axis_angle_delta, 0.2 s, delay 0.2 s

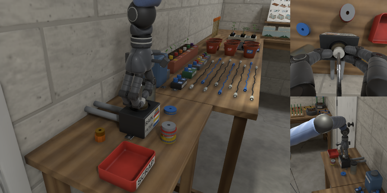R 699 52 91, 1 0 -100, -27 96 0, 30, tips 0 -28 159, 15 25 160, -15 26 160. Camera 272 492 398, 61 -67 -42, -73 -68 2

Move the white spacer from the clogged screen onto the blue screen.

position: 0.0 0.0 0.0; gripper: 2.2; thumb: 0.0 0.4 0.0; index: 0.0 -0.1 0.1; middle: 0.0 -0.7 0.0
